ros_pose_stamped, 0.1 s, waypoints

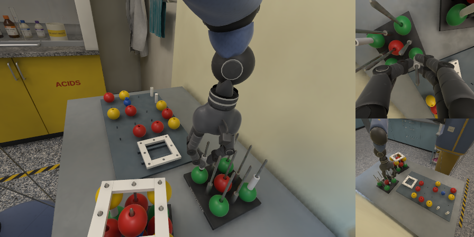R 841 -316 117, 0 0 -100, -92 40 0, 1, tips 0 -13 176, 15 9 178, -15 11 178. Base. Camera 628 -567 471, 34 74 -59, 93 -35 9
pose: {position: {x: 0.8409, y: -0.3162, z: 0.1171}, orientation: {x: 0.547, y: -0.837, z: -0.001, w: 0.001}}
gripper: {position: 0.0007}
thumb: {thumb_x: 0.0000, thumb_y: -0.0134, thumb_z: 0.1761}
index: {index_x: 0.0152, index_y: 0.0090, index_z: 0.1776}
middle: {middle_x: -0.0152, middle_y: 0.0106, middle_z: 0.1779}
base: {forward: 0.0000, left: 0.0000, turn_left: 0.000}

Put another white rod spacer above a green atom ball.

pose: {position: {x: 0.8407, y: -0.3156, z: 0.1063}, orientation: {x: 0.551, y: -0.835, z: -0.002, w: -0.003}}
gripper: {position: 0.0006}
thumb: {thumb_x: 0.0000, thumb_y: -0.0089, thumb_z: 0.1745}
index: {index_x: 0.0152, index_y: 0.0063, index_z: 0.1767}
middle: {middle_x: -0.0152, middle_y: 0.0071, middle_z: 0.1768}
base: {forward: 0.0003, left: 0.0000, turn_left: 0.000}
